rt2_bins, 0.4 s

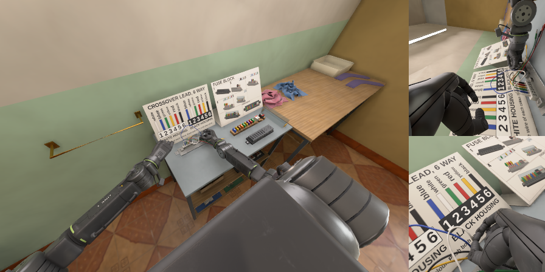R 582 -339 60, 77 57 -27, 60 -80 0, 0, tips 15 33 91, 17 43 92, 6 37 54, -9 36 49, -18 35 44. L 525 -107 173, 72 -29 -63, -9 86 -50, 6, tips 15 -26 90, 15 -53 92, 5 -37 62, -8 -34 56, -18 -33 49. Base. Head -34 50. Camera 118 -45 699, 53 -36 -77, -56 -83 0

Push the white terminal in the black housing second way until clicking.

0 128 128 128 128 128 128 241 127 119 130 126 139 130 127 127 134 129 126 131 128 127 131 128 128 128 128 128 128 234 128 128 128 128 128 128 128 128 128 128 128 128 128 128 128 128 128 128 128 128
